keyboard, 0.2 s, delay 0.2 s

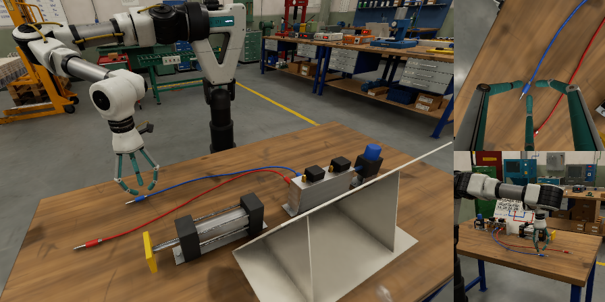R -283 447 517, 0 100 0, 48 0 -88, 32, tips 0 -23 200, 20 11 200, -20 12 200. Base. Camera 496, -2 53 85, 100 4 0

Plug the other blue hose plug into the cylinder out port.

> d1 f13 s2 x1
